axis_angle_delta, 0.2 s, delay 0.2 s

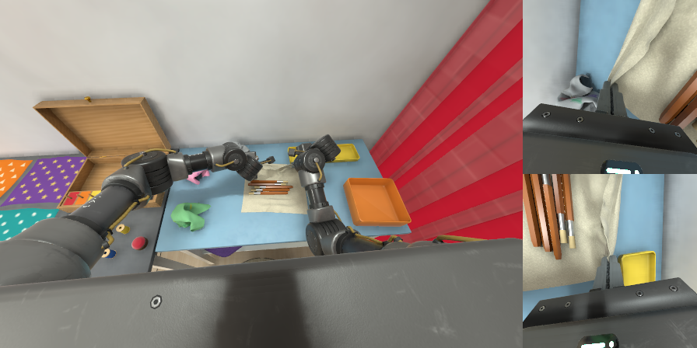R 561 -191 63, 36 29 -89, 91 11 40, 2. L 607 -5 31, 65 -5 -76, -76 1 -65, 2. Base. Head -5 57. Camera 120 -6 689, 54 -5 -84, -9 -100 0

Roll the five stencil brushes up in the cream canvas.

right position: -1.9 -0.1 1.0; rotation: -0.23 -0.97 0.08 0.5; gripper: 0.3
left position: -2.1 0.3 2.6; rotation: -0.56 0.02 -0.83 2.7; gripper: 0.3
base: 0.0 0.0 0.0
head: 0.1 0.0
